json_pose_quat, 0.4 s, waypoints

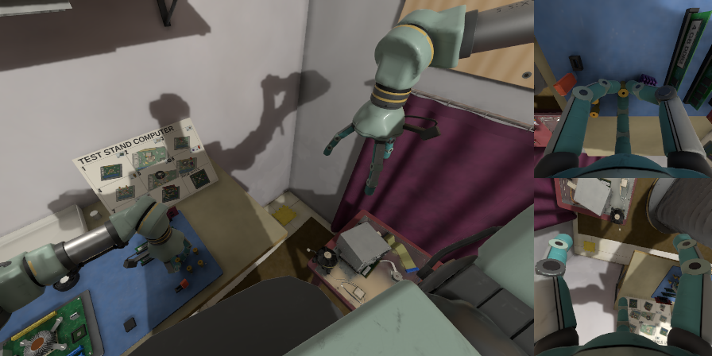R 340 -396 1145, 0 0 -100, 0 100 0, 142, tips 0 -82 147, 71 41 147, -71 41 147. L 464 90 835, 0 0 -100, 70 71 0, 10, tips 0 13 146, 11 -6 145, -11 -6 145. Base. Camera 99 -37 1473, 63 -30 -71, -43 -90 0
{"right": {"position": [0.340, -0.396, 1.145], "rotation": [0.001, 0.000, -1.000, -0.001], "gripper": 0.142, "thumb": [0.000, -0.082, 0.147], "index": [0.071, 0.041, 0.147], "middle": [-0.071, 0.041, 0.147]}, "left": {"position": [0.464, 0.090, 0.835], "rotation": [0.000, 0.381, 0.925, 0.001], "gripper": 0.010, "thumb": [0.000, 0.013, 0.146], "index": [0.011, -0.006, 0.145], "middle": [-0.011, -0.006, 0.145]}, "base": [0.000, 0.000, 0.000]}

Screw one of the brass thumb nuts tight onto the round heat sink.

{"right": {"rotation": [0.000, 0.000, -1.000, -0.001]}, "left": {"position": [0.463, 0.090, 0.841], "rotation": [0.002, 0.382, 0.924, 0.000], "gripper": 0.000, "thumb": [0.000, 0.005, 0.142], "index": [0.002, -0.001, 0.141], "middle": [-0.002, -0.001, 0.140]}}
